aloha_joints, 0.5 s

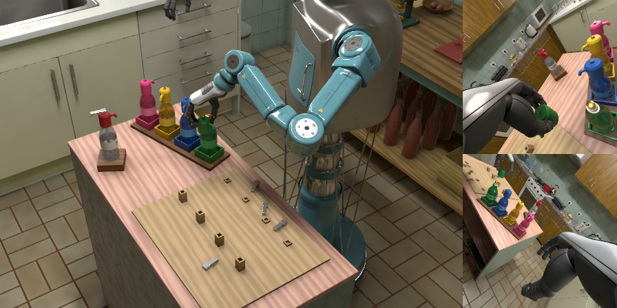R joints 52 73 -26 94 96 -80 -25, 462 -418 1164, 0 0 -100, 76 65 0, 67, tips 15 5 124, 21 88 125, 4 87 125. L joints 63 42 -54 120 43 -95 59, 485 178 1096, 1 0 -100, -100 2 -1, 30, tips 15 -23 125, 24 -68 126, 6 -69 125. Torso joints 397. Base. Camera 701 1539 2098, -17 -75 -63, -98 22 0
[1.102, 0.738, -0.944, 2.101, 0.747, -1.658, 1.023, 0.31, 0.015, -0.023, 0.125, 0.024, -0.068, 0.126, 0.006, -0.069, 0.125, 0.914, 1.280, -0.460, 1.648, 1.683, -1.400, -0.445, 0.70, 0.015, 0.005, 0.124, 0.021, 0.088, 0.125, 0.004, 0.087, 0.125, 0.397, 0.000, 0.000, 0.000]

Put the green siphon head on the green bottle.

[1.187, 0.531, -1.029, 2.142, 0.725, -1.812, 1.144, 0.16, 0.015, -0.032, 0.123, 0.023, -0.062, 0.125, 0.006, -0.065, 0.124, 0.916, 1.280, -0.460, 1.649, 1.683, -1.401, -0.443, 0.70, 0.015, 0.005, 0.124, 0.021, 0.088, 0.125, 0.004, 0.087, 0.125, 0.396, 0.000, 0.000, 0.000]
